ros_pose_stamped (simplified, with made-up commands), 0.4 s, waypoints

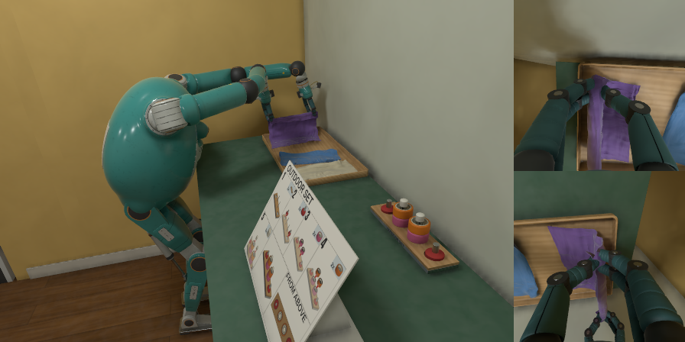R 496 225 127, 19 9 -98, -2 100 9, 0, tips 0 -8 146, 12 3 147, -12 4 147. L 713 227 123, 31 2 -95, 2 -100 -1, 1, tips 0 6 146, 12 -9 148, -12 -14 146. Base. Camera 196 -1453 667, 11 89 -43, 98 -16 -9
right_pose: {position: {x: 0.4963, y: 0.2252, z: 0.1266}, orientation: {x: -0.007, y: 0.994, z: 0.045, w: 0.096}}
right_gripper: {position: 0.0000}
right_thumb: {thumb_x: 0.0000, thumb_y: -0.0076, thumb_z: 0.1462}
right_index: {index_x: 0.0115, index_y: 0.0034, index_z: 0.1466}
right_middle: {middle_x: -0.0115, middle_y: 0.0040, middle_z: 0.1470}
left_pose: {position: {x: 0.7134, y: 0.2275, z: 0.1232}, orientation: {x: -0.987, y: -0.008, z: -0.159, w: 0.007}}
left_gripper: {position: 0.0006}
left_thumb: {thumb_x: 0.0000, thumb_y: 0.0062, thumb_z: 0.1461}
left_index: {index_x: 0.0115, index_y: -0.0088, index_z: 0.1483}
left_middle: {middle_x: -0.0115, middle_y: -0.0142, middle_z: 0.1460}
base: {forward: 0.0000, left: 0.0000, turn_left: 0.000}

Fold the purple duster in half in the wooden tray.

right_pose: {position: {x: 0.4953, y: 0.2436, z: 0.1104}, orientation: {x: -0.011, y: 0.994, z: 0.051, w: 0.098}}
right_gripper: {position: 0.0005}
right_thumb: {thumb_x: 0.0000, thumb_y: 0.0060, thumb_z: 0.1398}
right_index: {index_x: 0.0115, index_y: -0.0056, index_z: 0.1424}
right_middle: {middle_x: -0.0115, middle_y: -0.0055, middle_z: 0.1425}
left_pose: {position: {x: 0.7144, y: 0.2449, z: 0.1076}, orientation: {x: -0.987, y: -0.008, z: -0.161, w: 0.011}}
left_gripper: {position: 0.0000}
left_thumb: {thumb_x: 0.0000, thumb_y: -0.0061, thumb_z: 0.1406}
left_index: {index_x: 0.0115, index_y: 0.0047, index_z: 0.1430}
left_middle: {middle_x: -0.0115, middle_y: -0.0074, middle_z: 0.1434}
base: {forward: -0.0001, left: 0.0001, turn_left: 0.000}
